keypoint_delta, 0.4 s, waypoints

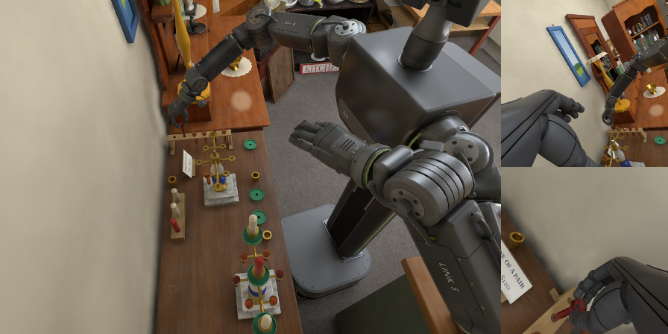R -281 803 783, 0 100 0, -92 0 -38, 14, tips 13 25 104, 20 51 106, 5 53 105, -8 34 49, -18 33 44. L 128 389 317, -12 88 46, 67 42 -62, 81, tips 13 10 103, 18 -89 104, 3 -90 105, -11 -90 102, -24 -88 86. Base. Camera 951, 0 81 58, 100 0 0

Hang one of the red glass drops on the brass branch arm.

R520441448487500497517500501t502512497i498493498m500495498r500501499l500500499 L500500500 B500500500
